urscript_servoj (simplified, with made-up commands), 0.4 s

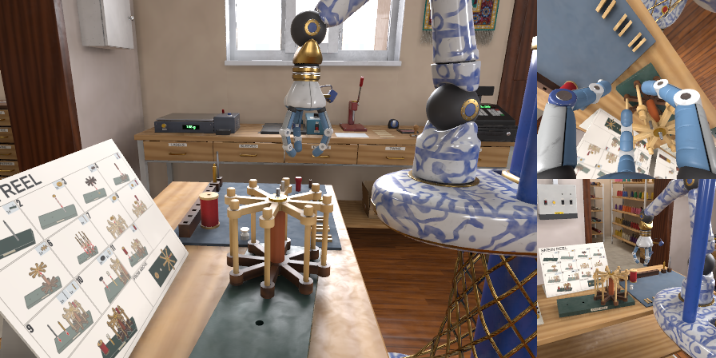R joints -21 6 -10 122 2 51 -95, 404 76 235, 2 1 -100, -27 96 1, 47, tips 0 -31 146, 27 16 146, -27 16 146. Torso joints 583. Base. Camera 419 904 405, 7 -96 -28, -100 -7 0
servoj([-0.3735, 0.0973, -0.1691, 2.1342, 0.0317, 0.8882, -1.6582])
rq_move(171)
set_thumb([0.000, -0.031, 0.146])
set_index([0.027, 0.016, 0.146])
set_middle([-0.027, 0.016, 0.146])
set_torso([0.583])
set_base([0.000, 0.000, 0.0000])

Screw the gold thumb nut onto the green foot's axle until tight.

servoj([-0.2207, 0.0658, -0.2772, 2.2646, 0.0199, 0.8007, -1.8756])
set_thumb([0.000, -0.032, 0.146])
